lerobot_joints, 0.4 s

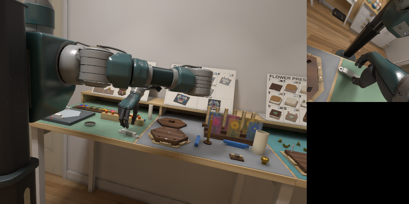R joints 82 68 -90 117 -61 95 73, 329 -220 59, 1 0 -100, -91 41 -1, 37, tips 14 21 124, 24 73 125, 6 73 126, -10 40 66, -22 39 60. Torso joints 659. Base. Camera -441 -377 334, 98 7 -20, 10 -99 10
{"j1.pos": 82.2, "j2.pos": 68.0, "j3.pos": -90.4, "j4.pos": 117.1, "j5.pos": -61.4, "j6.pos": 95.3, "j7.pos": 73.4, "grip.pos": 38, "thumb_x.pos": 14.5, "thumb_y.pos": 20.9, "thumb_z.pos": 124.5, "index_x.pos": 23.6, "index_y.pos": 72.6, "index_z.pos": 125.2, "middle_x.pos": 6.4, "middle_y.pos": 73.0, "middle_z.pos": 125.7, "ring_x.pos": -9.8, "ring_y.pos": 39.9, "ring_z.pos": 66.0, "little_x.pos": -21.6, "little_y.pos": 39.4, "little_z.pos": 59.7, "t1.pos": 659.0, "forward.pos": 0.0, "left.pos": 0.0, "turn_left.pos": 0.0}

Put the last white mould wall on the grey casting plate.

{"j1.pos": 81.3, "j2.pos": 67.7, "j3.pos": -90.8, "j4.pos": 116.9, "j5.pos": -62.2, "j6.pos": 94.5, "j7.pos": 73.0, "grip.pos": 38, "thumb_x.pos": 14.6, "thumb_y.pos": 21.4, "thumb_z.pos": 124.5, "index_x.pos": 23.6, "index_y.pos": 72.6, "index_z.pos": 125.2, "middle_x.pos": 6.3, "middle_y.pos": 73.1, "middle_z.pos": 125.7, "ring_x.pos": -9.8, "ring_y.pos": 39.8, "ring_z.pos": 66.0, "little_x.pos": -21.5, "little_y.pos": 39.4, "little_z.pos": 59.7, "t1.pos": 659.0, "forward.pos": 0.0, "left.pos": -0.1, "turn_left.pos": 0.0}
